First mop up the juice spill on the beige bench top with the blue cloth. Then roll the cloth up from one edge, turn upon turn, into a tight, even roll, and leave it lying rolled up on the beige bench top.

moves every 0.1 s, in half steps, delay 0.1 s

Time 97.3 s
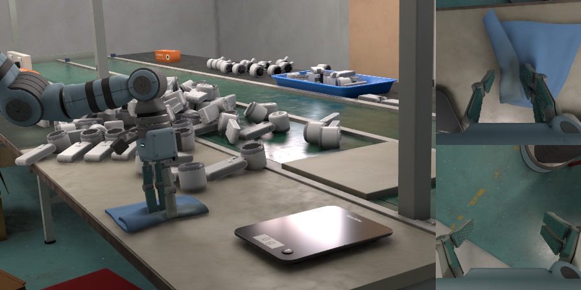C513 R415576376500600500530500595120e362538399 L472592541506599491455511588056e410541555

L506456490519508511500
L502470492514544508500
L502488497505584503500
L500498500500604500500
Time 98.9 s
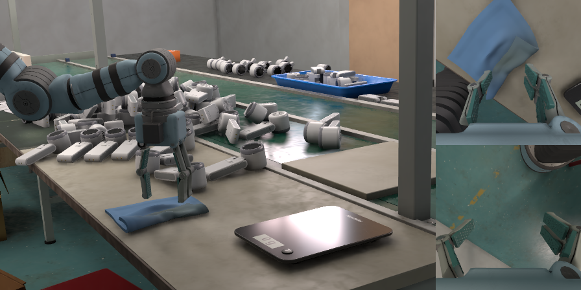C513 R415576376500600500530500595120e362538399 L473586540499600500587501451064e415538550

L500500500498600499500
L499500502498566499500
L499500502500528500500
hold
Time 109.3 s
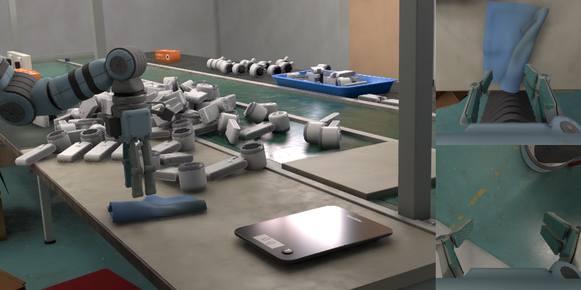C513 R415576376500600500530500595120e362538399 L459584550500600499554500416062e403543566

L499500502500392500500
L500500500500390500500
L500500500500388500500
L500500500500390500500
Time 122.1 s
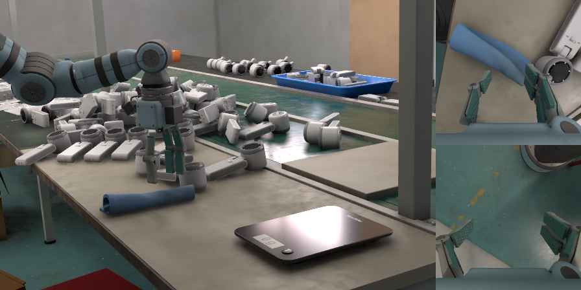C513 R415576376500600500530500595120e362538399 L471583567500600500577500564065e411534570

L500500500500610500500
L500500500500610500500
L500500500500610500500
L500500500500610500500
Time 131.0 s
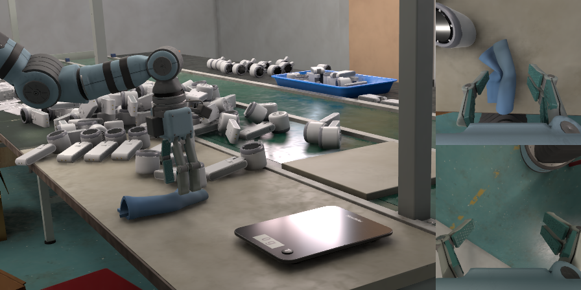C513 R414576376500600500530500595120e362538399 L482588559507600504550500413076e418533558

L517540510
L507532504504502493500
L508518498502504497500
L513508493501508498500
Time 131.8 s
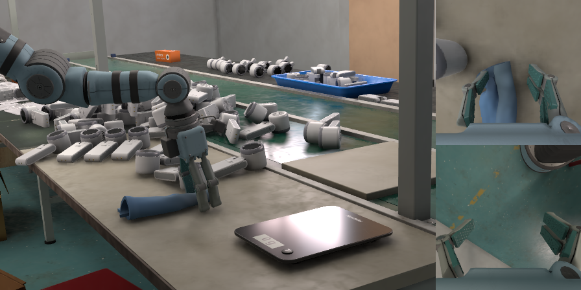C513 R414576376500600500530500595120e362538399 L490596559514599508544501410076e422529553

L513484489499504497500
L497466496498498499484
L464452503493494508500
L432448508491492516469
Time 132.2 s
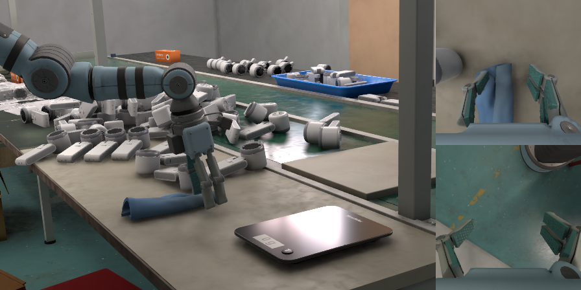C513 R415576376500600500531500595120e362538399 L490591557514599507543500410071e421531554

L412464506490494522500
L413482504489498524500
L442496502492500518500
L476500503
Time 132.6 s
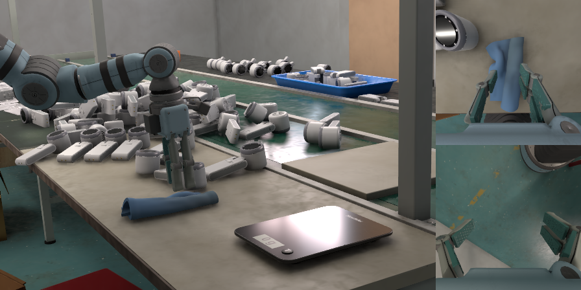C513 R414576376500600500530500595120e362538399 L474584558502600501545500411044e413535563

hold
hold
L488510518490500497465
L477520533480500491500
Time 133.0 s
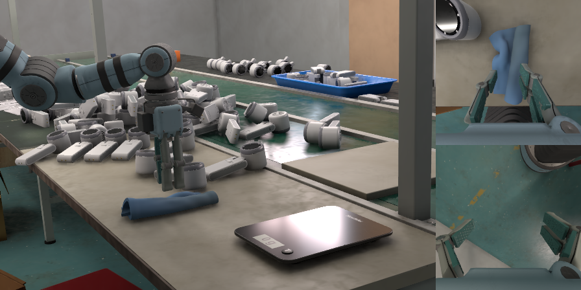C513 R415576376500600500530500595120e362538399 L473585558500600499545500411044e412535565

L480528532471500486500
L489532519469500485500
L496532507479500488500
L499530502
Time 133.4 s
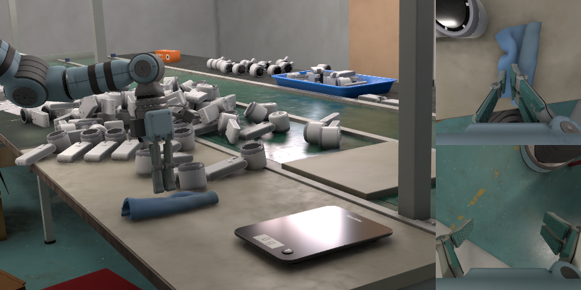C513 R414576376500600500530500595120e362538399 L469592564510598480544478413008e404536577

L499522497
L499514497502500501511
L502506497503500502500
L505500491507500504522
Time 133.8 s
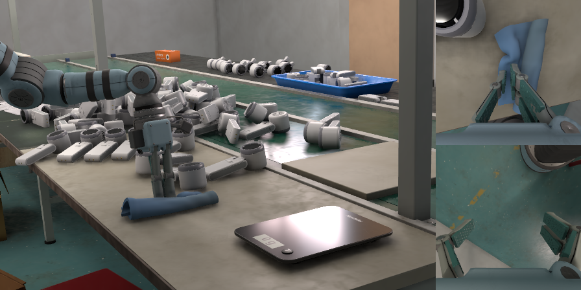C513 R414576376500600500530500595120e362538399 L470595563509598480544478413018e404536575

L506502490510500506500
L508502486510500506516
L507500483510500503500
L506502485510500503519
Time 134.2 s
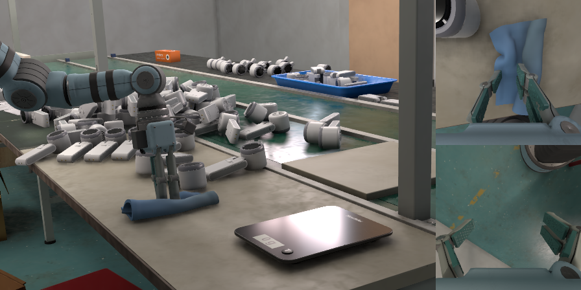C513 R414576376500600500530500595120e362538399 L471594561506599486545485412043e407537570

L509502484
L509502484505500503517
L508502486
L507500488503500502500
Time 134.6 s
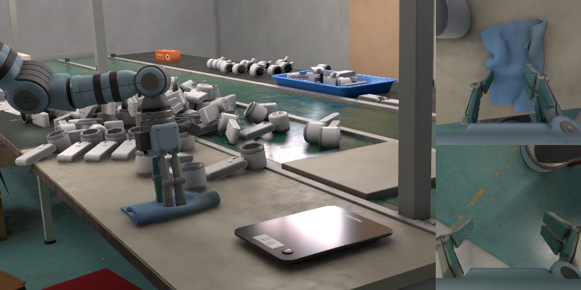C513 R414576376500600500530500595120e362538399 L473595557504600491545490411069e410537565

L505480491
L505456491502500501497
L515446474505500503500
L525454450509498505500
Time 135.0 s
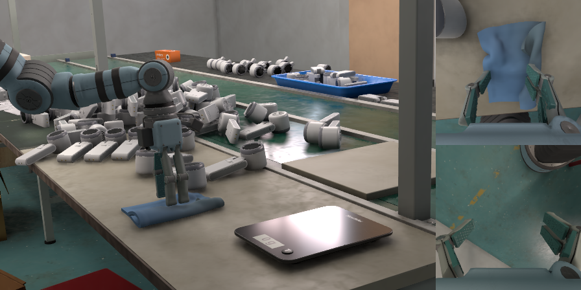C513 R414576376500600500530500595120e362538399 L474588554503600494545493411066e413536562

L532472438510500506500
L531488440509500505500
L519496462506500501500
L506496485503500499500
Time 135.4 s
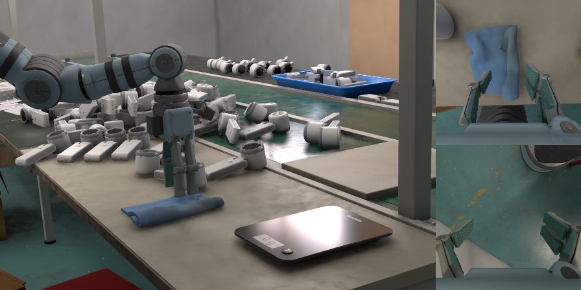C513 R415576376500600500530500595120e362538399 L480584544499600499546500411066e421532549

L500498500
hold
hold
L512490523493500496484
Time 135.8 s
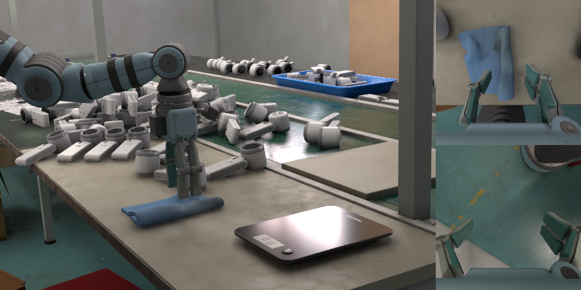C513 R414576376500600500530500595120e362538399 L480584543500600500545500411066e421532549

L524480548484500491468
L531472563478500490500
L529474559480500491500
L520482538488500493500
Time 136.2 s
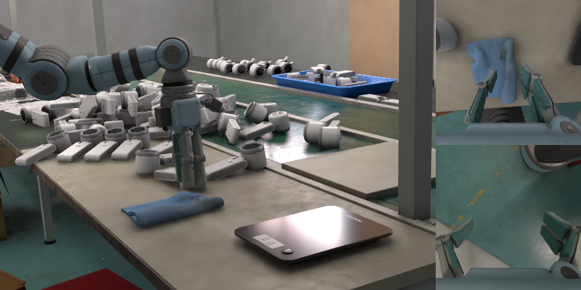C513 R415576376500600500530500595120e362538399 L485580552505599489545488412034e422527559

hold
hold
hold
hold
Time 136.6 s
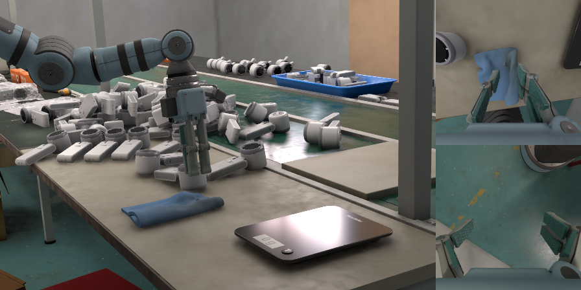C513 R414576376500600500530500595120e362538399 L487578555507599486545484412034e423526561

hold
R499504502 L499506502
R500518500e500518500 L499518502e500518500
R500534500e500536500 L500534500e500536500
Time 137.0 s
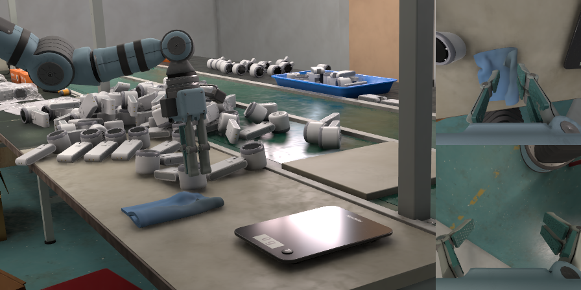C513 R414577376500600500530500595120e362539399 L486579556507599486545484412034e422527561

R500544500e501548498 L500544500e500548500
R500540500e501544498 L501540498e500546500
R500528500e501530498 L500528500e500532500
hold
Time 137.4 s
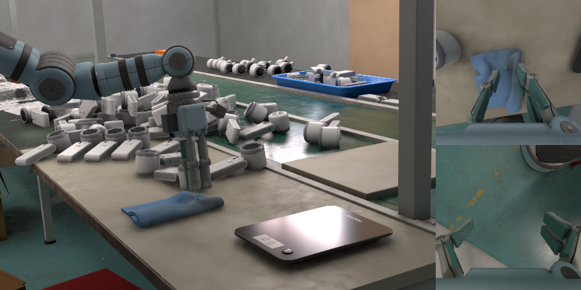C513 R414585376500600500530500595120e362548399 L487588555507599486545484412034e422536561

hold
hold
hold
hold
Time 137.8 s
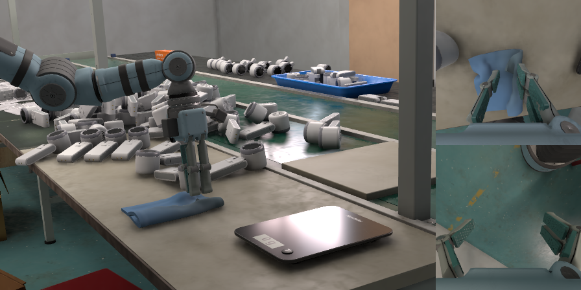C513 R414586376500600500530500595120e362548399 L486588556507599486545484412034e422536561

L499516502495500497500
L501530503490498494500
L501530503
L500520500498498499509
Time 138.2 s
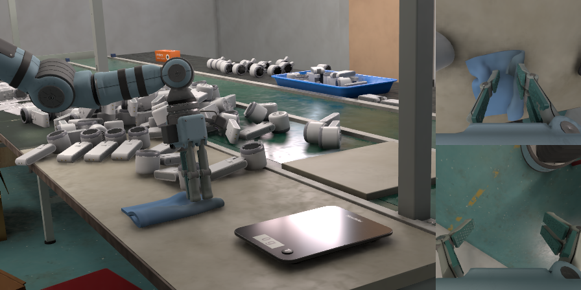C513 R414586376500600500530500595120e362548399 L487593556509598481545479413034e421537562

L503512495503494502500
L508506490509490505521
L510504490510486506500
L512504491510486506511
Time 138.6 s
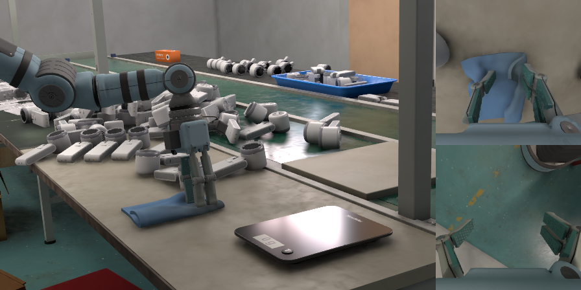C513 R414586376500600500530500595120e362548399 L488594554508599486551484415055e423535559

R500500500 L513504489509488505500
L512502491509490505500
L507480492
L500460491503498499505
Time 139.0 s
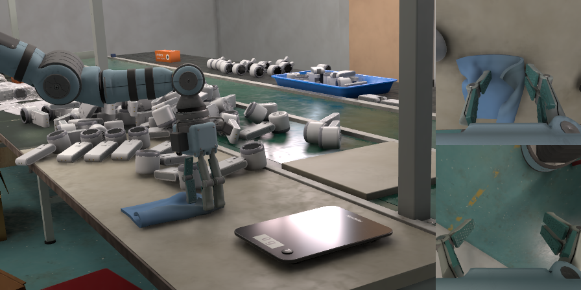C513 R414586376500600500530500595120e362548399 L490593553505600492557491419067e427532554

L479456477506506501500
L460466457510514506494
L457478446511520509500
L466486449509520509500
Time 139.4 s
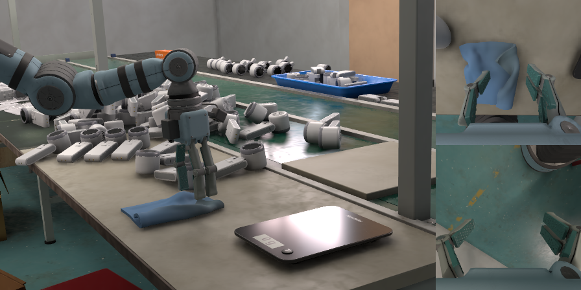C513 R414586376500600500530500595120e362548399 L483585544502600499549498413066e423538551

L481494469
L492498489501504503500
hold
hold
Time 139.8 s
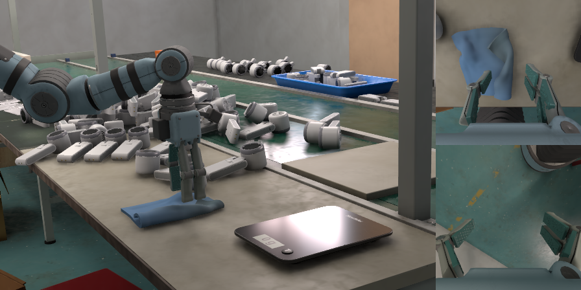C513 R414586376500600500530500595120e362548399 L482585541500600500546500411066e423539548

hold
hold
L531506515502488492496
L556514531504474484490
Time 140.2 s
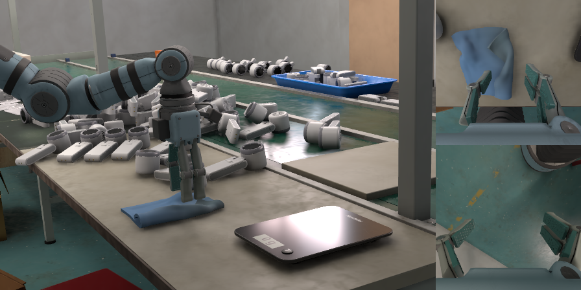C513 R414586376500600500530500595120e362548399 L484586542502600500549499413064e424538548

L557524534505470478500
L542530528506472476500
L524532515506478481500
L512530507506484490500
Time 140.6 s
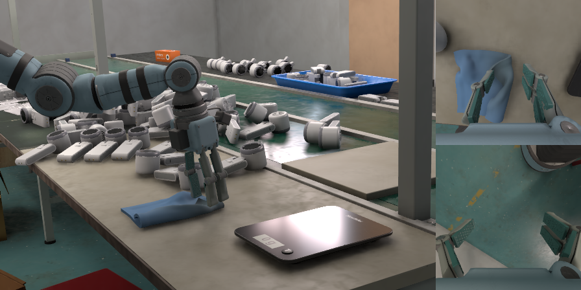C513 R414586376500600500530500595120e362548399 L493592548515599506565495425056e424537548

L510520503503500495500
L515508502502514497500
L522500498502522497500
L523500492503524495500
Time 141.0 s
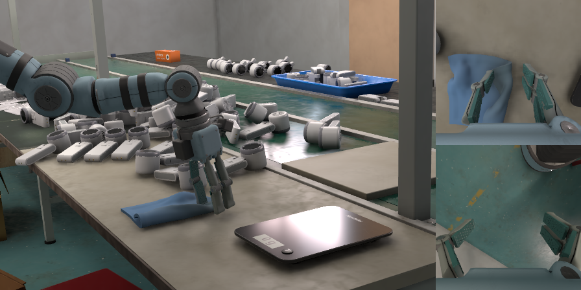C513 R414586376500600500530500595120e362548399 L495594548517598507560495420056e426535547

L521500487503522495500
L521500482503520495500
L519498478501518494500
L514496478501516494500
